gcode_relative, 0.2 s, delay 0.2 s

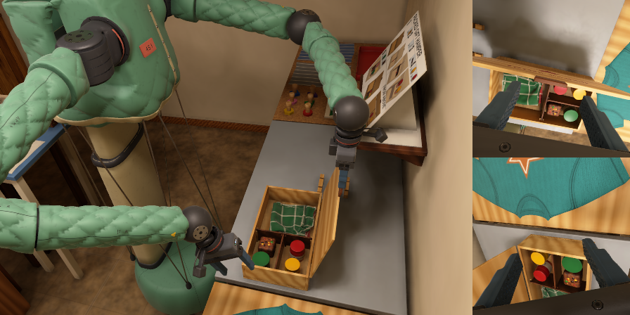R 554 -524 225, 39 11 -91, -90 -14 -41, 74. L 800 -242 352, -1 0 -100, 1 -100 0, 73. Base. Camera 800 -1072 1129, -27 71 -65, 96 28 -10

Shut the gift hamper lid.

T1 G91 G1 X0.7 Y0.1 Z-0.2
T2 G91 G1 X1.0 Y0.5 Z-0.6
M100 (base) -0.2 0.0 -0.1
